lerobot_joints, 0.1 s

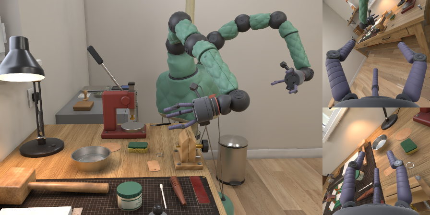R joints 33 43 54 18 96 -101 137, 398 -658 173, -71 -66 -25, -65 75 -12, 59. L joints 19 47 19 83 55 82 16, 509 63 205, -13 -99 -7, -96 14 -25, 102. Torso joints 296. Camera 1032 -1390 487, -65 71 -28, 74 68 0
{"right_j1.pos": 33.0, "right_j2.pos": 43.1, "right_j3.pos": 53.8, "right_j4.pos": 17.6, "right_j5.pos": 95.9, "right_j6.pos": -100.8, "right_j7.pos": 136.8, "right_grip.pos": 58, "left_j1.pos": 18.7, "left_j2.pos": 47.3, "left_j3.pos": 18.9, "left_j4.pos": 82.7, "left_j5.pos": 55.3, "left_j6.pos": 82.3, "left_j7.pos": 16.0, "left_grip.pos": 100, "t1.pos": 296.0}

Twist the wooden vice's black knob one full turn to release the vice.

{"right_j1.pos": 26.8, "right_j2.pos": 54.6, "right_j3.pos": 44.2, "right_j4.pos": 15.5, "right_j5.pos": 94.8, "right_j6.pos": -107.1, "right_j7.pos": 143.5, "right_grip.pos": 63, "left_j1.pos": 18.7, "left_j2.pos": 47.4, "left_j3.pos": 18.9, "left_j4.pos": 82.6, "left_j5.pos": 55.3, "left_j6.pos": 82.3, "left_j7.pos": 15.9, "left_grip.pos": 100, "t1.pos": 297.0}
